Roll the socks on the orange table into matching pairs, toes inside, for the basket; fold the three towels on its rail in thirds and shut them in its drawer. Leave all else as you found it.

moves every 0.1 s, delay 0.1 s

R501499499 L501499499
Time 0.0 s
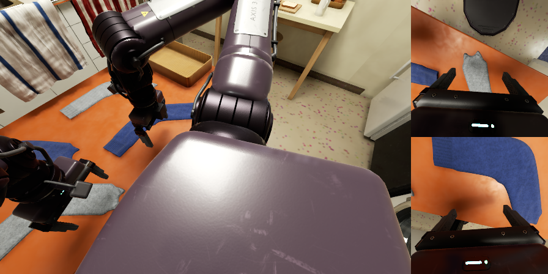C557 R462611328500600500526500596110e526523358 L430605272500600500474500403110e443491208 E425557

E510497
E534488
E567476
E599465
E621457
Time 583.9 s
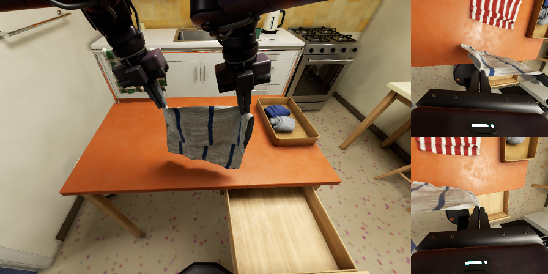C546 R527565337523597500597477503002e554487272 L472565344528596501596472499002e410502278 E500546

hold
R508500498500497497500 L495501499500493503500
R507500498500492497500 L496501499499488503500
R505501498500490497500 L497500499499486503500
R504501499500489498500 L498500500500485503500
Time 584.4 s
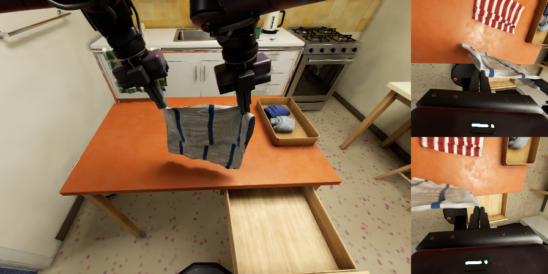C546 R527565337524597502596476511002e554487271 L472565344527596503596473509002e409502278 E500546

R503500499500488499500 L499500499500486503500
R503500499500488499500 L500500499500486502500
R503500499500487499500 L500500499499486502500
R502499499499487499500 L500499499499486501500
R501500499499486499500 L501499499500485501500e503496498
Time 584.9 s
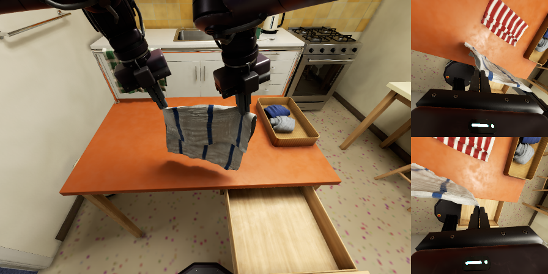C546 R527565338524597507591475533002e556486270 L472565344523597508591475533002e409503279 E500546

R501500499500485500500e507501502 L500500498500484501500e504493495
R501499499500484500500 L501499498500483501500
R502499500499484500500e509502504 L501499498500484501500
R501499500499485500500 L501500498500484501500
R500500500499485500500e509502504 L501499499500484501500
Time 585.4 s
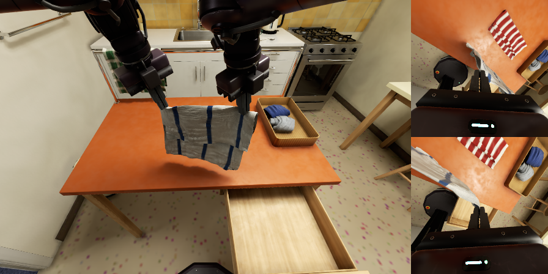C546 R527565338521597513578476558002e560486269 L472565344518597515578477558002e409502277 E500546

R500500500500485500500 L500499498499485501500e507495499
R501499500500485501500e510503503 L501499497499485500500e508492496
R501499500500485501500 L501499497500484500500
R501499500499485500500e509503504 L501499498500484501500
R501499501499485500500 L500500498500485501500
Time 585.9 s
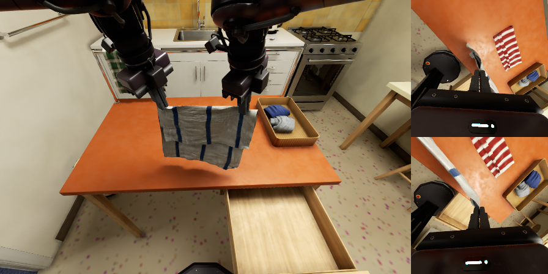C546 R527565339516597517559477578002e566486270 L472565344513597518557478579002e411499276 E500546

R500500502499485500500e509503504 L500499498500485501500
R500499501500485500500 L500499497500485501500e509494499
R501499500500485500500e510504503 L500499497500485501500e511491496
R502499500500485500500 L500499496500485500500
R502499501499485501500e510505504 L500499497500484500500
